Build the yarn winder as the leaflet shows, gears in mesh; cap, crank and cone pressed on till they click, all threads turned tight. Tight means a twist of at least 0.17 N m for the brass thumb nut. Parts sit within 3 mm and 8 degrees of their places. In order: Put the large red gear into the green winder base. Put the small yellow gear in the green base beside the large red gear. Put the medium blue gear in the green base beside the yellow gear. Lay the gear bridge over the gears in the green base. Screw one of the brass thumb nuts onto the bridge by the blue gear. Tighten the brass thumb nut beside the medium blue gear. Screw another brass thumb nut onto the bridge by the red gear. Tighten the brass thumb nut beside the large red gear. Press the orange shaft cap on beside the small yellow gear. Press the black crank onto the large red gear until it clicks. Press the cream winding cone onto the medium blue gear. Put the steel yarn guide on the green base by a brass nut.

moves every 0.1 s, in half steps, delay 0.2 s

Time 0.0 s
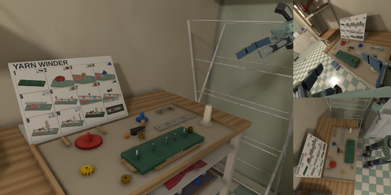C520 R581520418416552489499519598138e615430361

hold
B504497498
B514490493
B526482486
B534475481
B536474481
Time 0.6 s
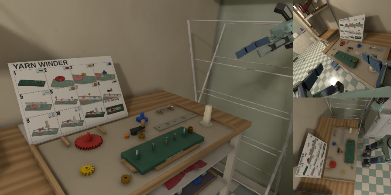C520 R582520422415553491501519598138e614430363

B531478484
B520486489
hold
hold
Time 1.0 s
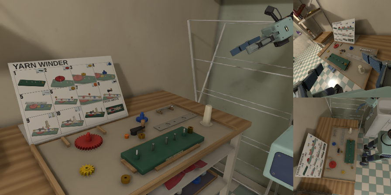C520 R584520442415552495506519598138e614430381

hold
hold
hold
hold
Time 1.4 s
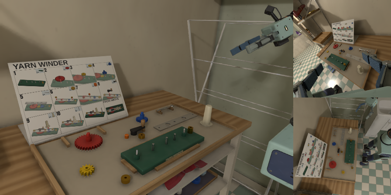C520 R585520442415553495506519598138e614430383

hold
R498502500
R491508506501498498500
R481516513503498497500
R466524521507496494500
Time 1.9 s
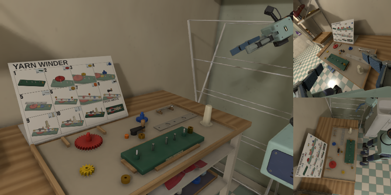C520 R584520442415553495506519598138e614430383

R453534526508494492500
R439542529510494489500e492506518
R426550534514492488500e491508521
R412554534516492488500e485510524
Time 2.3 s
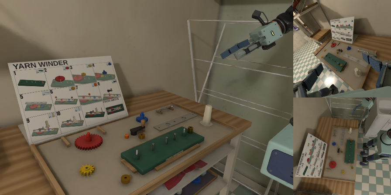C520 R576527447418557494503514599138e612431386

R396560531515492486500e480510528
R385566526515494486500e477512530
R377570518515494486500e474516535
R372572507513496486500e472520538
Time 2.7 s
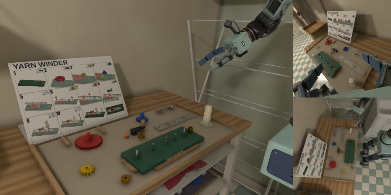C520 R556539454424565495496504600138e609433393

R365574494511500485500e471524540
R362572482509502487500e469528543
R363566470508506490500e468532545
R364560457506508490500e466536547
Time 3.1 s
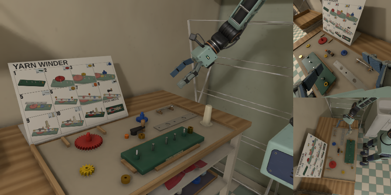C520 R527555454431573498493496600138e603438402

R367550446504510493500e466540547
R374536438503514497500e468544545
R385522433502516500500e470546544
R394510429502516500500e471548542
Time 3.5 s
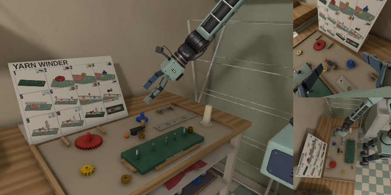C520 R498568445436577504498493600138e595446413

R400498426500516502500e471552542
R411486429499518504500e475552539
R426478432497518505500e476550535
R441474436497516505500e474546527
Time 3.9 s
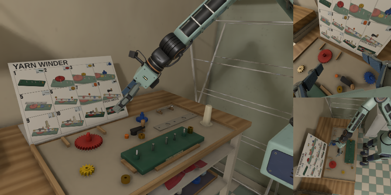C520 R476569429437577512510493599138e587456421

R453472443495516505500e477540522
R461472450495516505500e478538520
R469474458495514505500e481534515
R477476466497512505500e484530512
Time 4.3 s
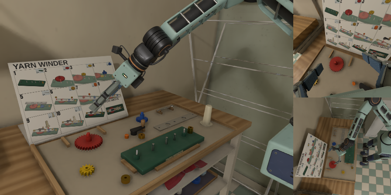C520 R464563416437575518523496597138e581466426

R485478473497510503500e488524509
R491484480497506503500e491516506
R495488487499504502500e493512504
R496494493e497508503
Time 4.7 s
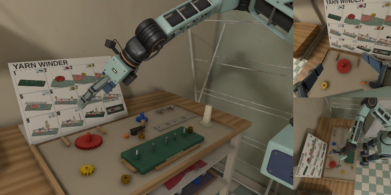C520 R459559409437574522531499595138e577472429

hold
R500500500500500500500
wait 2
R500512500500500500487
R500530498500500500460
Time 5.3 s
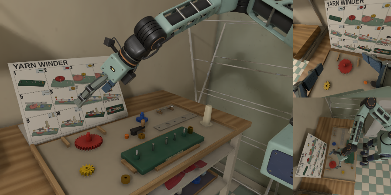C520 R459557407436574522533500594138e576473429

R499556496500500500460
R499578496500500500460
R499588496500500500460e476564518
R499584496500498500460e477566516
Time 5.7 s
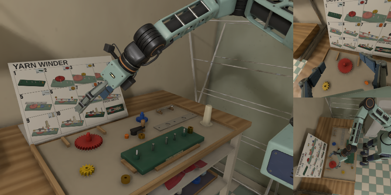C520 R459561407436574522533500594124e574477430

R501562496500498500460e484550510
R501538496500500500464
R501518498
hold
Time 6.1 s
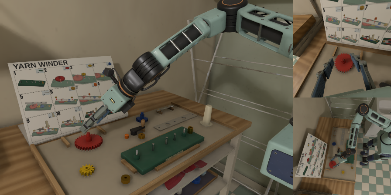C520 R458581406436574522532500595060e569490434

hold
hold
R498506500
R496516501500500500495
R492528502
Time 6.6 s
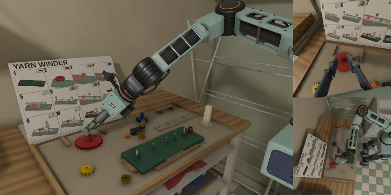C520 R458583406436574522533500594038e568492434

R493536504500500500494
R492532502
R494522501
R498510500
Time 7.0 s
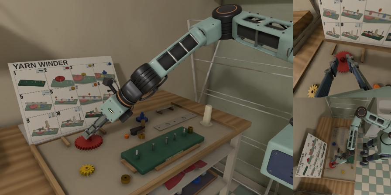C520 R457587406437574522533500594032e567496434

R500504500
hold
hold
R500500500500500500478
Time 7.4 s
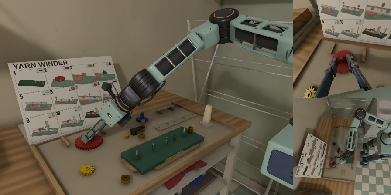C520 R456591406436574522533500594032e565498434

hold
hold
hold
hold
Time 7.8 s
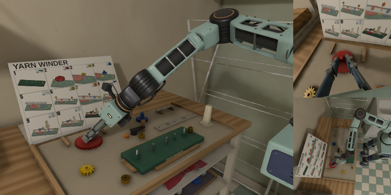C520 R456591406436574522533500594027e565498434

hold
hold
hold
R500492500
R500482500
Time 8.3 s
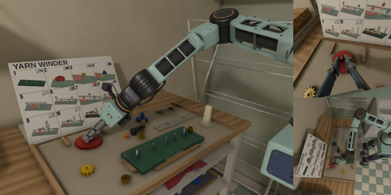C520 R456591406437574522533500594019e565498434

R500464500
R502450500
R508444498500502498500
R517448496500508498500e516462496
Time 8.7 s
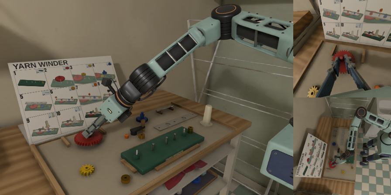C520 R456586406436574522533500594019e566495434

R542464488497520497500
R567480480497532495500
R590492472496542493500
R607498468496552493500
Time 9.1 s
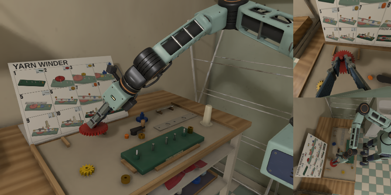C520 R463577404441576527543501591019e569487432

R613500464499556494500
R613502464503556495500e455498474
R611502465506554499500
R607502468507552502500
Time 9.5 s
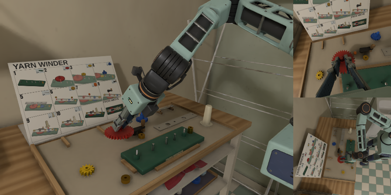C520 R486576398457578545573501569019e566482429

R588500474509544502500
R565502480507532502500e457516475
R538510489504520501500
R516518496
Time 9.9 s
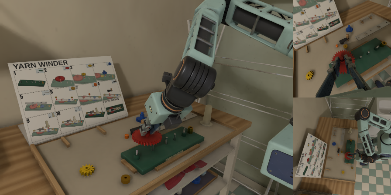C520 R507576391473575561591500541019e556482423

R504514499
hold
hold
hold
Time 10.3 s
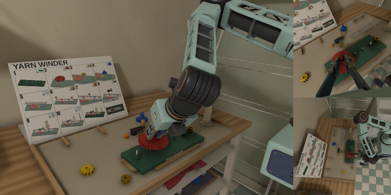C520 R510578391477574563594500535019e551486421

hold
R500502500
R500506502
R500508502500500502500
R500508502
R502508500
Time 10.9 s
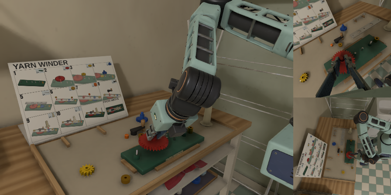C520 R511579391477574563594500535019e551486421

R502510500
R500512500
R500512498
R500510500
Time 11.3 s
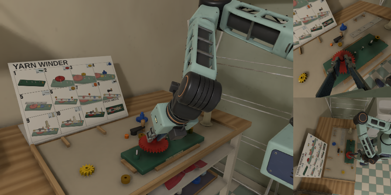C520 R511582391476574563594501535019e550487421

R500510500
R500512500
R500512498
R500510500
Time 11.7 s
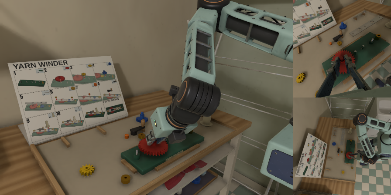C520 R511584391476574563594500535019e549489420

R500510500
R500508500
R500506500
hold
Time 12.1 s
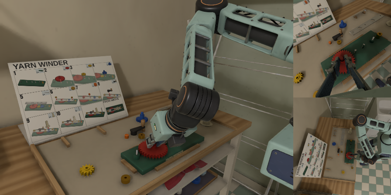C520 R511587391476574563594500535019e548491420

hold
R500502500500500500513
hold
hold
hold
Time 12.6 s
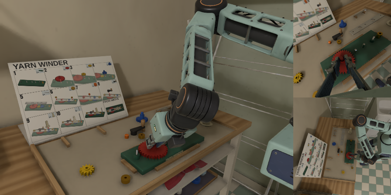C520 R511587391476574563594500535019e548491420

R500496500
R501488498
R501476496e507490502
R497458495e510480500
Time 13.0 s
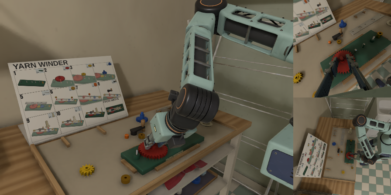C520 R511587391476574563594500535032e548491420

R487450491500502500504
R467458481500506498500
R443472471498508499506e470482462
R418488460498510499500
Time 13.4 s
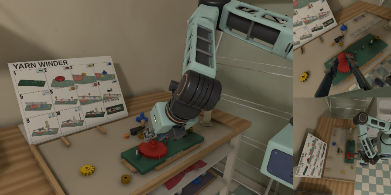C520 R510579389476574563594500535035e550486420

R402496454498512500506e436508431
R397502451498514500500e435502419
R395500449498512500506
R397498451498512500500
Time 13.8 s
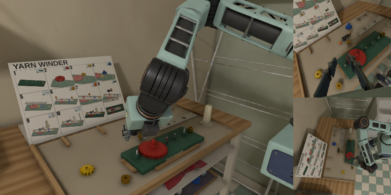C520 R496575383482575563596500528043e540485409

R405504455499510502503
R421514464500508502500
R442528475500506502500
R468546487e480544476
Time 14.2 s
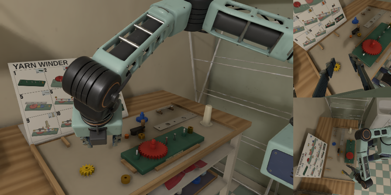C520 R471575371490576564599499517056e527489392

R488554495
R498546500
R500528500
R500514500
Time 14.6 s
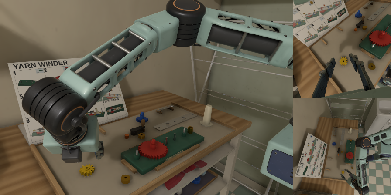C520 R463584367492576565599499513056e522498384

R500504500498500500500
hold
hold
R501512504
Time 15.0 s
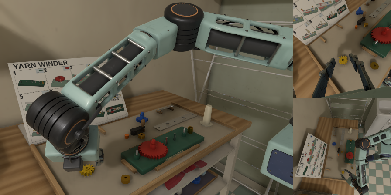C520 R463588367491576565599500514056e522500384

R500526508500500500497
R498532511
R498528509
R499516504
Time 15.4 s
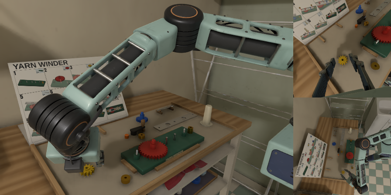C520 R463590368491576564599500514055e522502384

R500506502
hold
hold
R500500500500500500478
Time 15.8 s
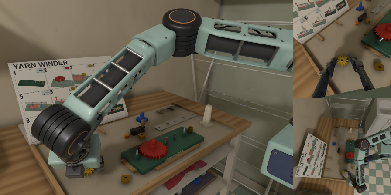C520 R463594369491576564599500514053e521504384

hold
R500502500
hold
hold
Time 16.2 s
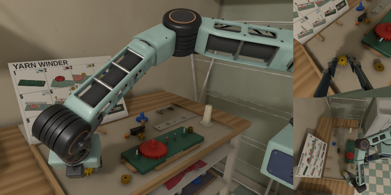C520 R463594369491576564599500514042e521504385

hold
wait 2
R500492500
R500480500
R500458500
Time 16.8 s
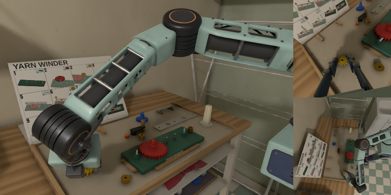C520 R463594369491576564599500514039e521504384

R500442500
R503438503498498499500e512466516
R508442506495492495500e519464528
R524460515489478488500e531462550
